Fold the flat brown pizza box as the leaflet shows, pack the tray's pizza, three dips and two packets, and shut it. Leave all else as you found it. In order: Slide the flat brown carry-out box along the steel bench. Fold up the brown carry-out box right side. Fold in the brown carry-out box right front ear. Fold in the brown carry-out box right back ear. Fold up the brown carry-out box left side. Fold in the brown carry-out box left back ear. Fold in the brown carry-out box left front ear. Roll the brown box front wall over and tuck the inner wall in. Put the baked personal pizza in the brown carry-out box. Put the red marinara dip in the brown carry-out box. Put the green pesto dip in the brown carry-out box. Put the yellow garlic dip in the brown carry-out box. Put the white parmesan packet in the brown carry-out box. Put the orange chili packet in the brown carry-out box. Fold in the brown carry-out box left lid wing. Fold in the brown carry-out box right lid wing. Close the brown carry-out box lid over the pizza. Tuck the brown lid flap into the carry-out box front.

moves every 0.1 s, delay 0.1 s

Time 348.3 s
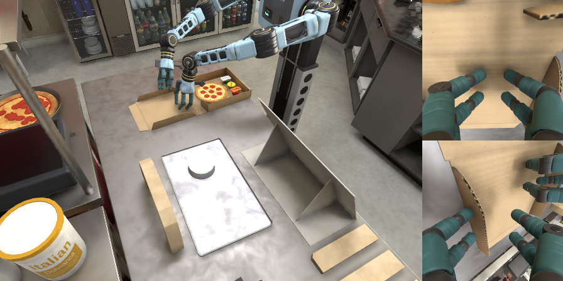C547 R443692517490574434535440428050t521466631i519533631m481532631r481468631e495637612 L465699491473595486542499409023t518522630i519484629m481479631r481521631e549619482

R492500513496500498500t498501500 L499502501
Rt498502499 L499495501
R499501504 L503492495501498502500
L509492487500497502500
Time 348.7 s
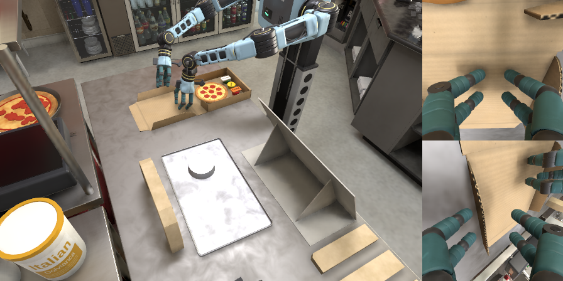C547 R440692521493571430534436431050t519466631i519533631m481532631r481468631e495639615 L464698492473595487542499409026t518523631i519480630m481479631r481521631e549618481

L512500486500497501500t500501500i500497500m500498500r500502500
R503498500 L510511490i500498500e503504497
R504497496 L506515495
R506496491501500500500
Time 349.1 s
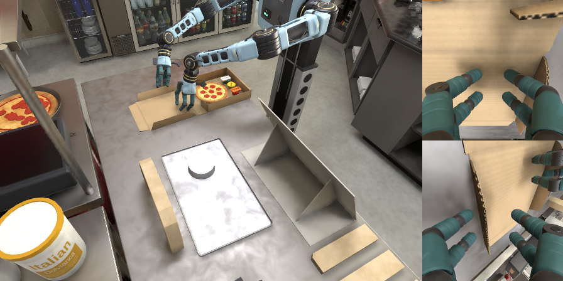C547 R440691521492571430534436431050t519467631i519533631m481532631r481468631e495638616 L467698488473595486544500410029t518523631i519478631m481478631r481523631e551617478

R507496487502500501500 Li500499501
R508497484
R508497484502500501500 L502510499t501501501
R508498485502500501500
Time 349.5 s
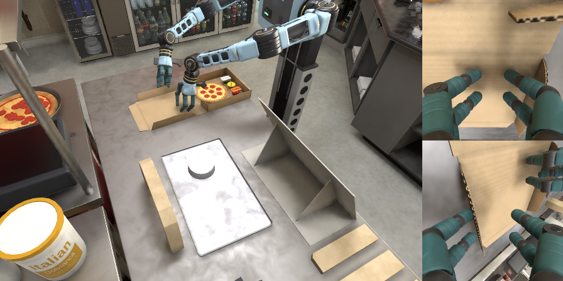C547 R442690518492572431534437430050t519466631i519533631m481532631r481468631e495637613 L467699488473595486545500410029t518523630i519477630m481477631r481523631e550617478

R508500485502500501500 Lt501501502i500499502
R508502485502500501500t500503500e499496488
R508504485502500501500
R507506486502500501500 Li500498502
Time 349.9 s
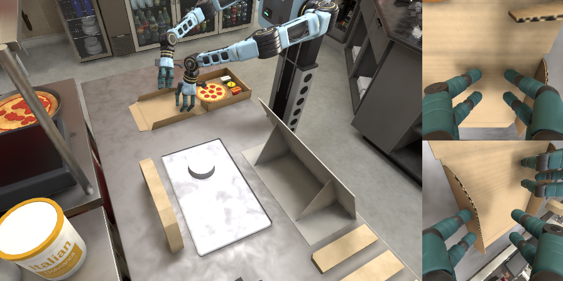C547 R444690514491574433535439429052t519464631i519533631m481532631r481468631e494637611 L467699488473595486544500410029t518523631i519478631m481477631r481523631e550617478

R507509487t500505500
R506511487501500500500t500507500
R505513489
R505514490t500508500 Li500497501
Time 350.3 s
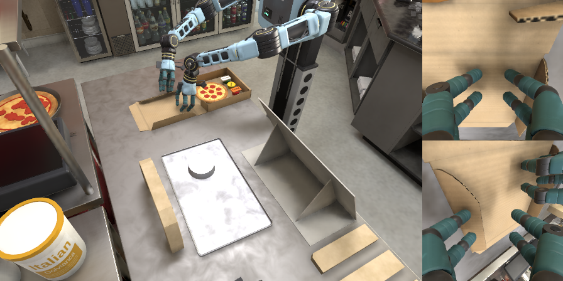C547 R445691512490575435536442427053t518463631i519533631m481532631r481468631e495636608 L467698488473595486544500410029t518523631i519478631m481477631r481523631e550617478

R504513492 Li500496501
Rt500503501
Rt500499501
Rt500497501
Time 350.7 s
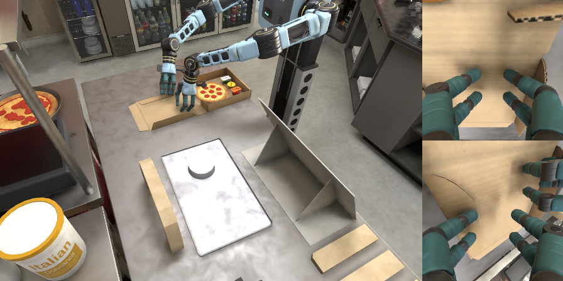C547 R446694509490576435536442427043t518474630i519533631m481532631r481468631e495637605 L467698488473595486544500410029t518522631i519477631m481477631r481523631e550617478

Rt501495501
Rt501493501 Lt502502501i500497502
R501499501498500500500t501485501i500507500m500507500r500493500 L502510499t502503501
R499485512497500499500t501482501r500492500 L502507499
R496476526491501497500t501481501 L502496499
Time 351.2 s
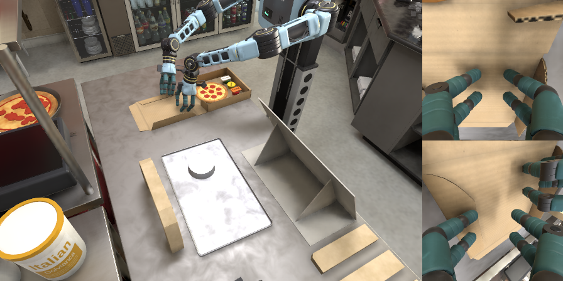C547 R446693509491575435536441427048t518470631i519535631m481535631r481465631e495637607 L467698488473595486544500410029t519522631i519477631m481477631r481523631e550617478

R493474540480503492500t501484500 L502475499
R492479546471504489500t500492500m500502500 L504456505499499501500i500498501
R493484544469505489500t500503500i500501500 L510446517499499503500t499500499i500501499e508464486
R495490536474504492500t499507500 L519454535500500504500t499499499i500502498e507464489
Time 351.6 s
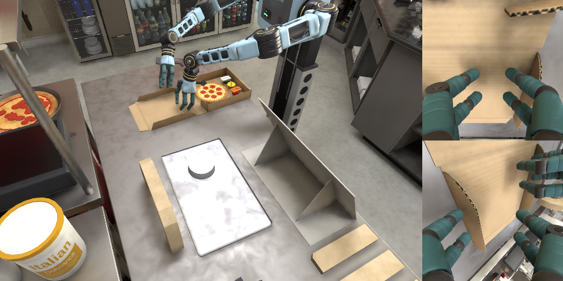C547 R444686520494560420528425441071t519452631i519539631m481539631r481460631e497642625 L467691488473595486545500411035t520525632i519474633m481477631r481523631e552610474

R497497522484503496500 L529471554500500506500e505470494
R499502509t500504500 L536486570500500507500t499499500
R500505502t500502500 L541494579500499508500i500501500
R501506499 L543497583500499509500
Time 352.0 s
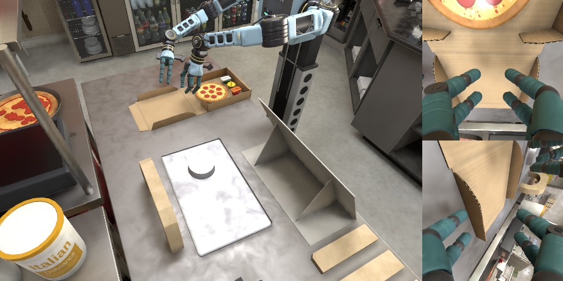C547 R443685527494546411523414454064t518459631i519540631m481540631r481460631e501646629 L474681503467593486545502411032t519524631i519476631m481477631r481523631e554603472

R502506500 L544498585500500509500
R502505500 L544498585501500509500e481497532
R502505499 L543498584501500508500e479499539
R502505498 L537502572501500507500e480503541
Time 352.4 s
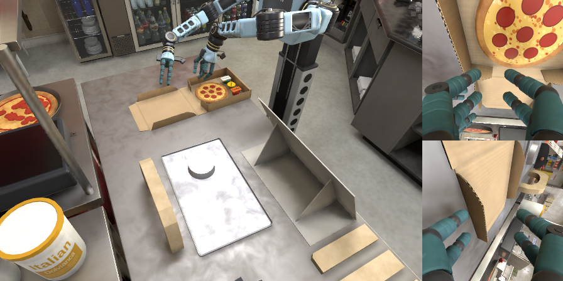C547 R443687527494545411523414455063t519460631i519540631m481540631r481460631e501647628 L490680533456589485545507411030t518523631i519477631m481477631r481523631e548600483

R503506497 L526512548500500505500
R504506496 L514521524
R504507494 L506528508
R505507493 L503530501
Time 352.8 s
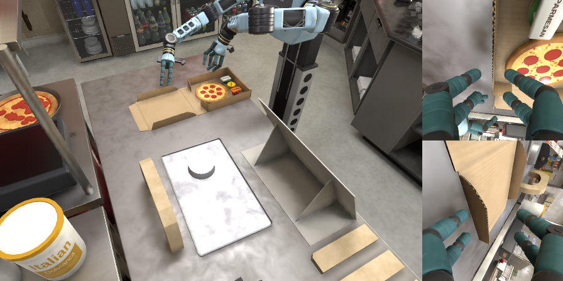C547 R444688527494545411523414455063t519460631i519540631m481540631r481460631e502648627 L498683548452586485545510411030t518523631i519477631m481477631r481523631e545602491

R505507494 L502531500
R504506496 L502527500
hold
L502508500
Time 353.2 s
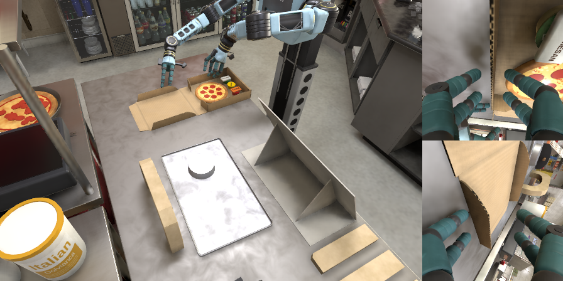C547 R444691524494545411522414455063t519460631i519540631m481540631r481460631e502649626 L498693549452586485545510411030t518523631i519477631m481477631r481523631e544608493

R502500499
R502499499
hold
hold
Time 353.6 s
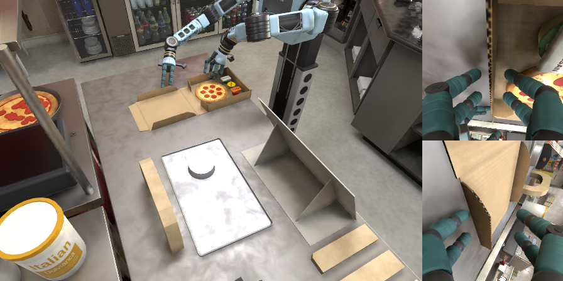C547 R445691524494545411522414455063t519460631i519540631m481540631r481460631e502649625 L498695549451586485545510411030t518523631i519477631m481477631r481523631e543610493

hold
hold
L500500499
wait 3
Lt500496500i500504500m500503500r500497500
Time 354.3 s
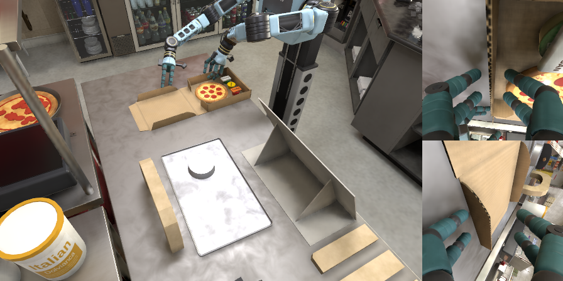C547 R445691524494545411522414455063t519460631i519540631m481540631r481460631e502649625 L498695549451586485545510411030t518523631i519477631m481477631r481523631e543610493

Lt500494500i500505500m500504500r500495500
Li500505500m500504500
Lt500494500i500505500m500504500r500495500
Lt500494500i500505500m500504500r500495500
Lt500494500i500505500m500504500
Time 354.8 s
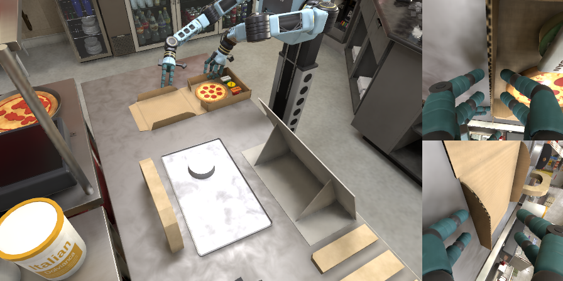C547 R445691524494545411522414455063t519460631i519540631m481540631r481460631e502649625 L498695549451586485545510411019t518517631i519482631m481481631r481519631e543610493

Lt500494500i500505500m500504500r500495500
Lt500494500i500505500m500504500r500495500
Lt500494500i500505500m500504500
Lt500498500i500505500m500504500r500495500
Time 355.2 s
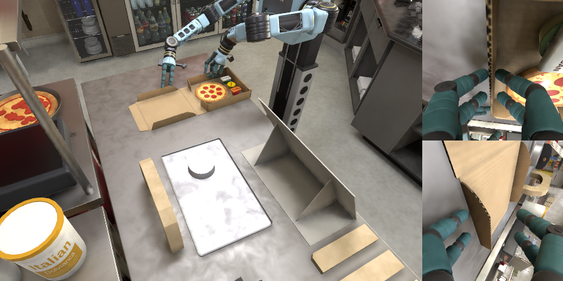C547 R445691524494545411522414455063t519460631i519540631m481540631r481460631e502649625 L498695549451586485545510411007t518510631i519488631m481485631r481513631e543610493

L501499500t500500499i500505500m500504500r500495500
Li500505500m500504500
Li500500499m500504500r500495500
Lt500496499i500505498m500504499r500496499
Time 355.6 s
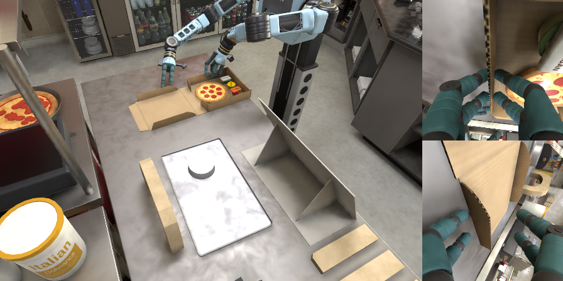C547 R445691524494545411522414455063t519460631i519540631m481540631r481460631e502649625 L498695549451586485545510411001t518510631i519492632m481490631r481508631e543610493

Lt500483492i500523486m500521488r500478487
Lt500473483i500538471m500536473r500465472
L502499499501500500500t500470478i500542462m500541464r500460463
L502494499503500501500r500462465
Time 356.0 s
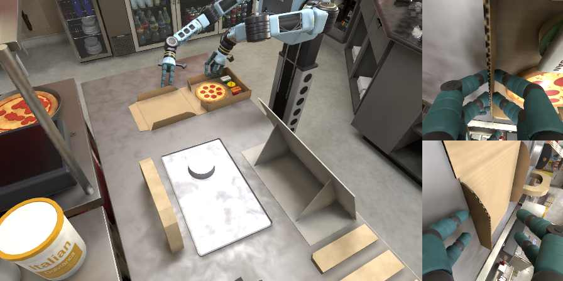C547 R445691524494545411522414455063t519460631i519540631m481540631r481460631e502649625 L498695549452586485545510411000t518506630i519494630m481492630r481505630e543610493

L503488497505500503500t500472480r500462466
L504483496507500504500
R502499499 L504481495508500505500e508490480
R506499493e498499495 L503485496507500504500e506491485
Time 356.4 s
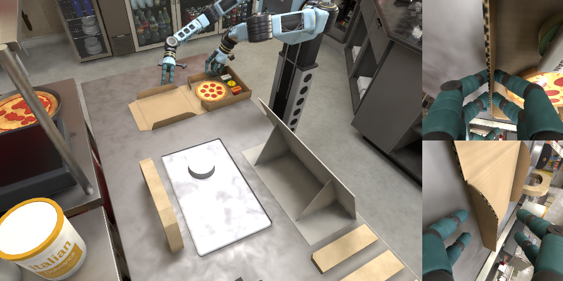C547 R445691524494545411522414455063t519460631i519540631m481540631r481460631e502649625 L499691548449585491544517412000t518506630i519494630m481492630r481504629e545608488

R510499485e498499492
R514499478e499499488
R515499476e499500486 L501499500500500500500
R512499481 L500508502496500498500
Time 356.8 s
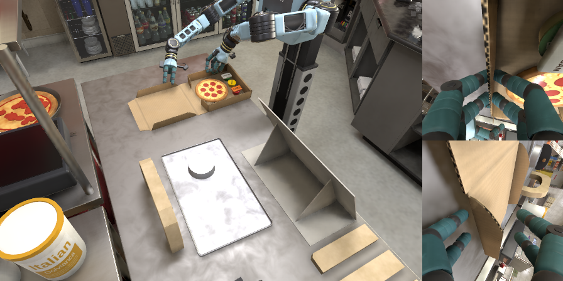C547 R448692518494545411523414455063t519460631i519540631m481540631r481460631e502649623 L499689547447585494543521412000t518506630i519494630m481492630r481504629e546606486

R508498488 L499520505491500495500
L499521506490500495500
Rr500502500
hold
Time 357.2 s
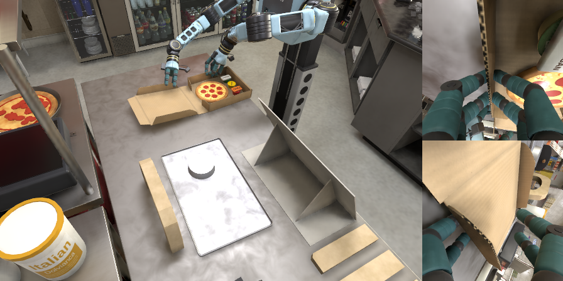C547 R449692515494545411523414455065t519459631i519540631m481540631r481459631e502649621 L498695549451586486545511411000t518506629i519494630m481492630r481504629e544609493

Rr500501500
Rt500502500
Rt500503500
R499491499497499502500 L502501500
